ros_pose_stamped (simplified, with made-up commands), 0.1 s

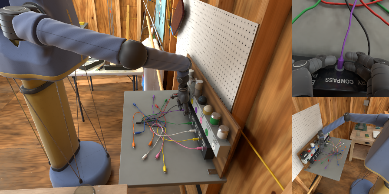R 865 106 45, 13 6 -99, -38 93 1, 20, tips 0 -22 158, 15 21 160, -15 21 160. Base. Camera 874 -969 837, -21 81 -54, 97 26 1
pose: {position: {x: 0.8652, y: 0.1059, z: 0.0453}, orientation: {x: -0.193, y: 0.979, z: 0.019, w: 0.069}}
gripper: {position: 0.0204}
thumb: {thumb_x: 0.0000, thumb_y: -0.0222, thumb_z: 0.1584}
index: {index_x: 0.0152, index_y: 0.0209, index_z: 0.1597}
middle: {middle_x: -0.0152, middle_y: 0.0206, middle_z: 0.1601}
base: {forward: 0.0000, left: 0.0000, turn_left: 0.000}

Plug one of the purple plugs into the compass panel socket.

pose: {position: {x: 0.8619, y: 0.1049, z: 0.0559}, orientation: {x: -0.192, y: 0.979, z: 0.019, w: 0.068}}
gripper: {position: 0.0215}
thumb: {thumb_x: 0.0000, thumb_y: -0.0226, thumb_z: 0.1585}
index: {index_x: 0.0152, index_y: 0.0199, index_z: 0.1597}
middle: {middle_x: -0.0152, middle_y: 0.0224, middle_z: 0.1607}
base: {forward: -0.0002, left: 0.0000, turn_left: 0.000}
